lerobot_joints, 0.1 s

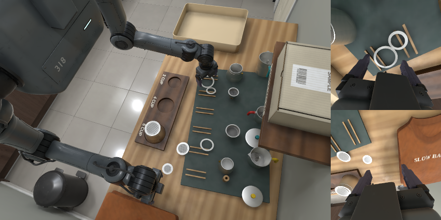R joints -21 1 -2 115 1 -94 0, 312 -242 166, 0 0 -100, 1 -100 0, 86. L joints -10 2 13 86 -3 -72 -46, 358 364 49, 6 8 -100, -59 -80 -10, 89. Torso joints 717. Base. Camera 474 -265 970, -26 38 -89, 93 34 -13
{"right_j1.pos": -20.6, "right_j2.pos": 0.9, "right_j3.pos": -1.6, "right_j4.pos": 114.5, "right_j5.pos": 1.2, "right_j6.pos": -94.0, "right_j7.pos": 0.2, "right_grip.pos": 91, "left_j1.pos": -9.9, "left_j2.pos": 2.4, "left_j3.pos": 13.1, "left_j4.pos": 85.8, "left_j5.pos": -2.5, "left_j6.pos": -72.4, "left_j7.pos": -46.1, "left_grip.pos": 95, "t1.pos": 716.5, "forward.pos": 0.0, "left.pos": 0.0, "turn_left.pos": 0.0}

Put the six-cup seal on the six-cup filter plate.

{"right_j1.pos": -20.6, "right_j2.pos": 0.9, "right_j3.pos": -1.5, "right_j4.pos": 114.5, "right_j5.pos": 1.2, "right_j6.pos": -94.0, "right_j7.pos": 0.2, "right_grip.pos": 91, "left_j1.pos": -9.5, "left_j2.pos": 2.7, "left_j3.pos": 12.9, "left_j4.pos": 83.3, "left_j5.pos": -2.8, "left_j6.pos": -69.9, "left_j7.pos": -46.3, "left_grip.pos": 95, "t1.pos": 716.6, "forward.pos": 0.1, "left.pos": -0.1, "turn_left.pos": 0.0}
